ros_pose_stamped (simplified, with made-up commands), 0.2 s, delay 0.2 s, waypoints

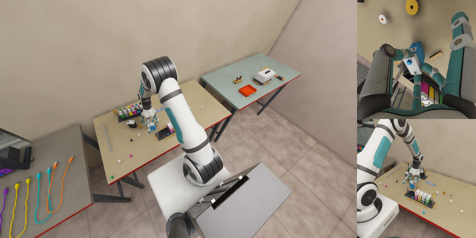R 557 56 75, -20 11 -97, -18 -98 -7, 41, tips 0 -30 146, 96 -31 142, 12 16 142, -19 29 147, -96 -31 142. Base. Camera 5 149 861, 49 -31 -82, -53 -85 0
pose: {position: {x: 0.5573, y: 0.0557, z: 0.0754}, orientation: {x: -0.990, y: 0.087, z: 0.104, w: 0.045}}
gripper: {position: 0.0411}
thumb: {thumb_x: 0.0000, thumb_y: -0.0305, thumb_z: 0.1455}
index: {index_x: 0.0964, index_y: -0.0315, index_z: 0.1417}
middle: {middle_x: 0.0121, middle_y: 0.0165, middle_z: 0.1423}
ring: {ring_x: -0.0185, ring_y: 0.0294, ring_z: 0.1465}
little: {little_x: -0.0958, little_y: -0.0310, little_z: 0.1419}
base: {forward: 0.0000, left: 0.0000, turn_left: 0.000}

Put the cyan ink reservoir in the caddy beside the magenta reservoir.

pose: {position: {x: 0.5495, y: 0.0503, z: 0.1065}, orientation: {x: -0.995, y: -0.006, z: 0.089, w: 0.039}}
gripper: {position: 0.0266}
thumb: {thumb_x: 0.0000, thumb_y: -0.0182, thumb_z: 0.1415}
index: {index_x: 0.0910, index_y: -0.0295, index_z: 0.1450}
middle: {middle_x: 0.0119, middle_y: 0.0164, middle_z: 0.1424}
ring: {ring_x: -0.0127, ring_y: 0.0126, ring_z: 0.1408}
little: {little_x: -0.0908, little_y: -0.0290, little_z: 0.1449}
base: {forward: -0.0006, left: 0.0002, turn_left: 0.000}
